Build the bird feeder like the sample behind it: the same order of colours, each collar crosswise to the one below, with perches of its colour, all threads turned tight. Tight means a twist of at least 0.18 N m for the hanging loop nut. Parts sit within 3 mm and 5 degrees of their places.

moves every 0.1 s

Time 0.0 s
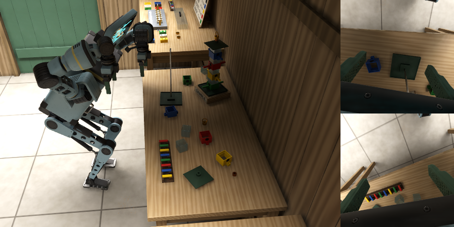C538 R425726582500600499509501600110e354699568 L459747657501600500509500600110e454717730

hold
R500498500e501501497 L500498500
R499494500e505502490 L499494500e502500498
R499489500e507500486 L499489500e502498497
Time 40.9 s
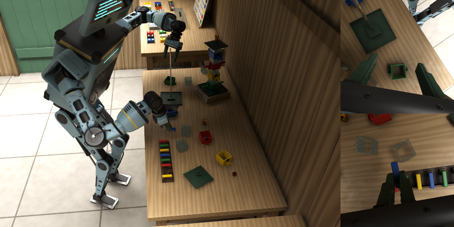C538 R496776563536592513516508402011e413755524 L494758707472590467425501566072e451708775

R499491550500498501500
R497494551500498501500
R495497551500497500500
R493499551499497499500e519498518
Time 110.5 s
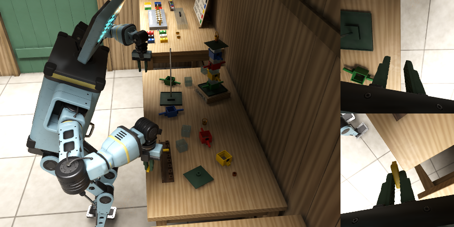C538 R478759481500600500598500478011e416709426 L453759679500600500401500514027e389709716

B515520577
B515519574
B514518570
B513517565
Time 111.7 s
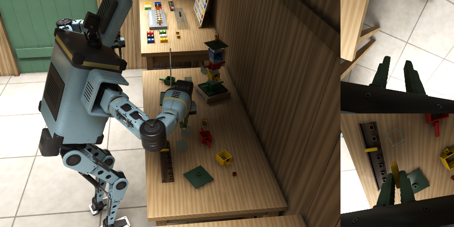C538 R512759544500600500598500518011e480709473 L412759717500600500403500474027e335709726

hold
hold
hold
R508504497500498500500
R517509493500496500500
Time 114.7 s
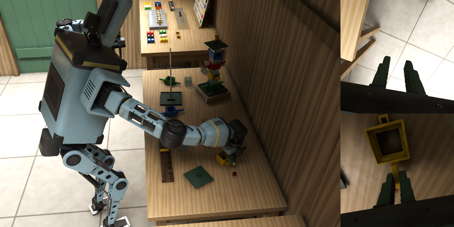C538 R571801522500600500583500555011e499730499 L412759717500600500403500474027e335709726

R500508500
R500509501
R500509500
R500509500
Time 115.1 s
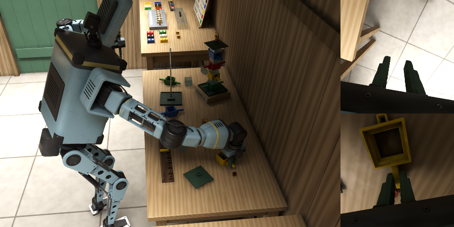C538 R571805523500600500583500555011e499731500 L412759717500600500403500474027e335709726

R500506500
hold
hold
R500502500500500500516
hold
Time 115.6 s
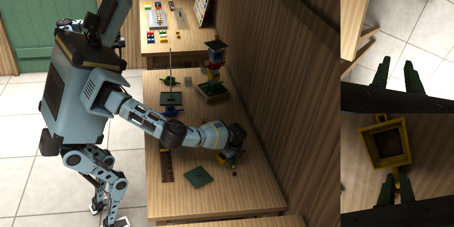C538 R571806523500600500583500555011e499732501 L412759717500600500403500474027e335709726

hold
hold
R500498500
R500490500
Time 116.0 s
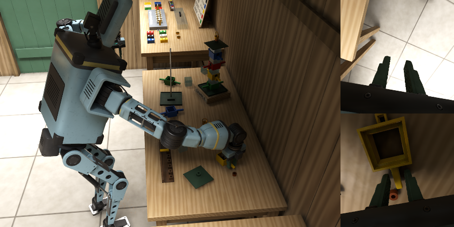C538 R571806523500600500583500555027e499732501 L412759717500600500403500474027e335709726

R499480500e500488493
R495470501501498501500
R488463503501495502500
R476463508503490502500
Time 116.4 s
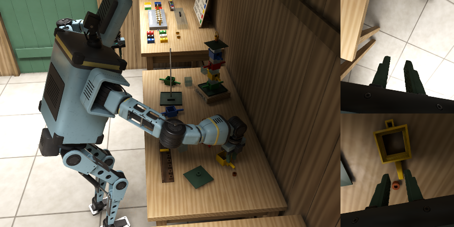C538 R568794523499600501581500558027e498726496 L412759717500600500403500474027e335709726

R465465512504486503500
R459468513504484505500
R457469514505483505500
R454471514505482506500
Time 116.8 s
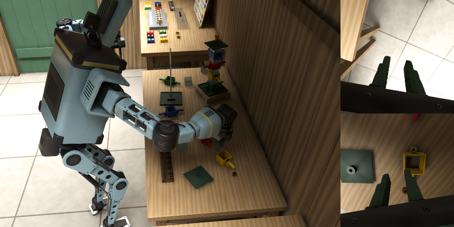C538 R552779529493600506566500575027e491719484 L412759717500600500403500474027e335709726

R452475515504482507500
R450482516504481507500
R448489516504480508500
R446498516503480508500
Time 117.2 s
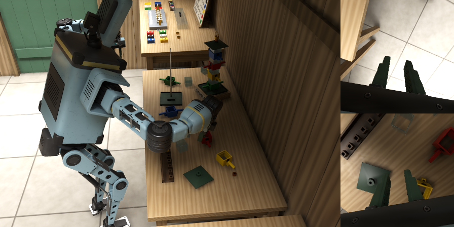C538 R530771536481598508542500591027e485714478 L412759717500600500403500474027e335709726

R447506516503480508500
R449513515502481508500
R450519515502482508500
R452524514501482508500
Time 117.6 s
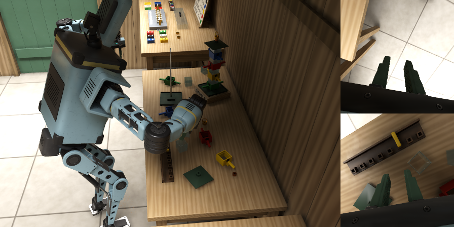C538 R507776543469595504514500599027e484715476 L412759717500600500403500474027e335709726

R455526513501484507500
R463529511500487506500
R473530508500490504500
R485528504500494502500e505510507
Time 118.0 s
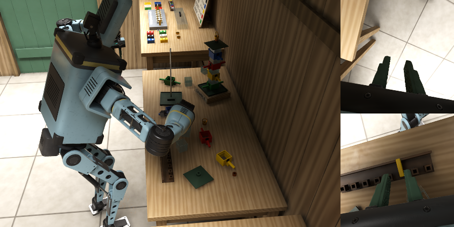C538 R491788548460592497493500600027e486721480 L412759717500600500403500474027e335709726

R494524501500498501500
R499514501
hold
hold
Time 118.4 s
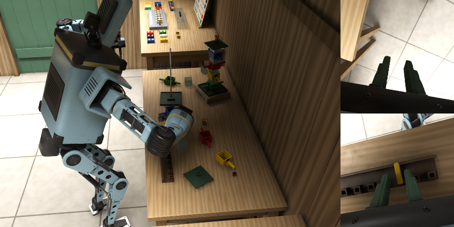C538 R489795549459591496491500600027e487723481 L412759717500600500403500474027e335709726

hold
R500506500
R500513500
R498517500
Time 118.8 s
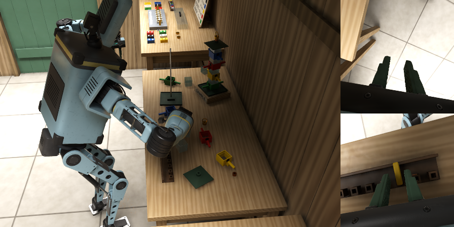C538 R489798549459591496491500600027e487724481 L412759717500600500403500474027e335709726

R496516500
R496511500
R498506500500500500473
R499503500
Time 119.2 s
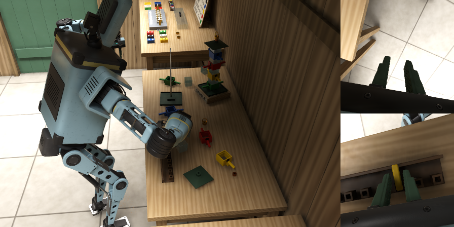C538 R487803549459591496491500600016e487726482 L412759717500600500403500474027e335709726

hold
hold
R500499500
R500491500
R500482500
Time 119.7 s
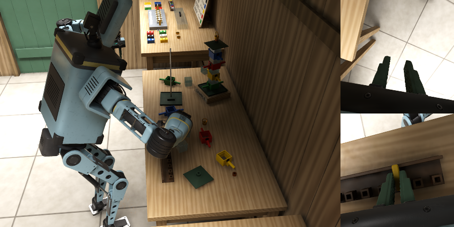C538 R487801549459591496491500600011e487726482 L412759717500600500403500474027e335709726

R501475499500501500500
R505473499500502500500
R513479499500507500500
R523488499500513500500
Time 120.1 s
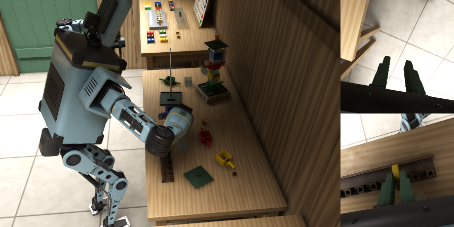C538 R490791549460592498496500600011e486721480 L412759717500600500403500474027e335709726

R537494497500519501500
R547496496500524500500
R552497496500527500500
R553497497500528500500
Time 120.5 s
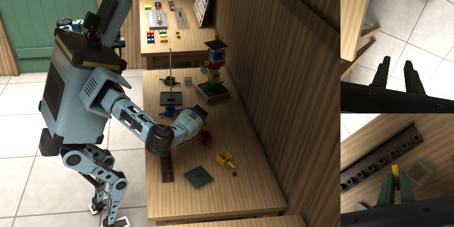C538 R509789547461591512531500595011e486720480 L412759717500600500403500474027e335709726

R554498496500528499500
R554497496500527499500
R553497496500527500500
R551498496500526500500e510503512
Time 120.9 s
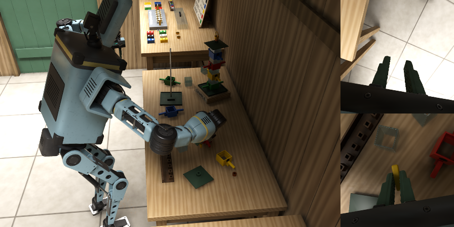C538 R533787545469591527567500574011e490723484 L412759717500600500403500474027e335709726

R541502496500521499500
R529507498500515499500
R516513499500508499500
R507516500500503499500
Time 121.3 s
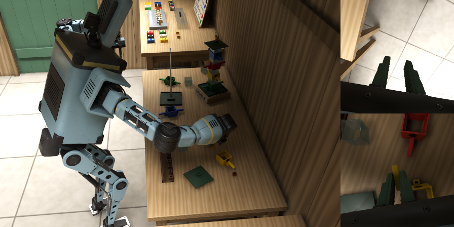C538 R546790543477591534583500556011e493725488 L412759717500600500403500474027e335709726

R502511500
hold
hold
hold
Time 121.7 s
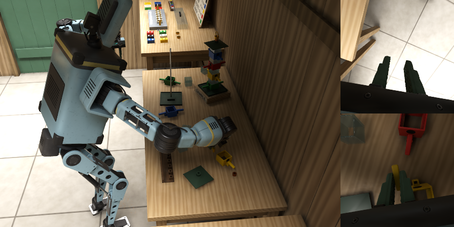C538 R547793543478591534583499556011e493726489 L412759717500600500403500474027e335709726

R510505505
R520511509500501501500
R521516509
R515517506
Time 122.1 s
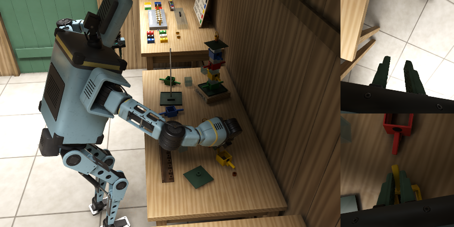C538 R554798546477591534584501555011e497730496 L412759717500600500403500474027e335709726

R508513502
R503509500
R500508500
R500509500
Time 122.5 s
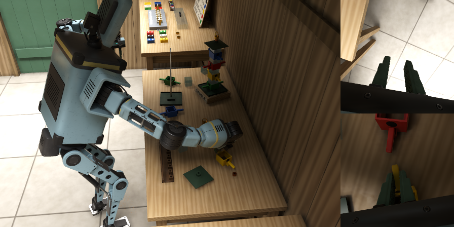C538 R555803546477591534584500555011e499732500 L412759717500600500403500474027e335709726

R500509500
R500509500
R500506500
R500504500
